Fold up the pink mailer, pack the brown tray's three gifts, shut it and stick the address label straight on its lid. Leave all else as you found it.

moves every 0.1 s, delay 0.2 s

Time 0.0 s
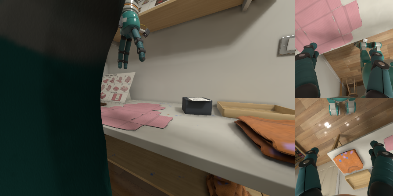C508 R542476258500600500442500581126t500425646i512574647m488574647e597432210 L485480339500600501558501419126t500575645i512426647m488426647e413435322 E554507

hold
B500501501
B498504503
B496508505
B495511508
B493515511
B491519514
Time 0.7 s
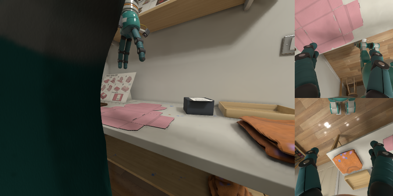C508 R542476258500600500442500581126t500425646i512574647m488574647e597432211 L485480339500600501558501419126t500575645i512426647m488426647e412435322 E554507

B490522516
B488525518
B487527520
B486530522
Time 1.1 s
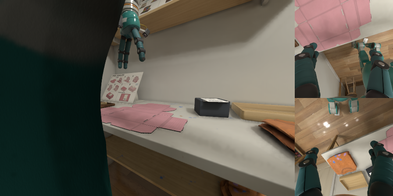C508 R542476258500600500442500581126t500425646i512574647m488574647e596432212 L485480339500600501558501419126t500575645i512426647m488426647e411435322 E554507

B485532523
B483534524
B483536526
B482537527
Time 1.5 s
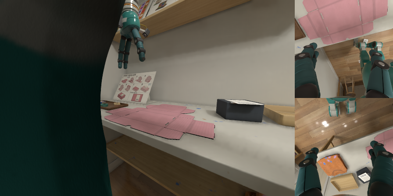C508 R542476258500600500442500581126t500425646i512574647m488574647e597432210 L485480339500600501558501419126t500575645i512426647m488426647e413435322 E554507

B482538528
B481538528
B482538528
B482538527
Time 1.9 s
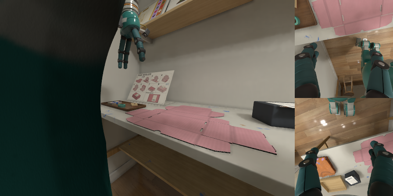C508 R542476258500600500442500581126t500425646i512574647m488574647e595432213 L485480339500600501558501419126t500575645i512426647m488426647e410435322 E554507

B482537527
B482536526
B483534525
B485533524
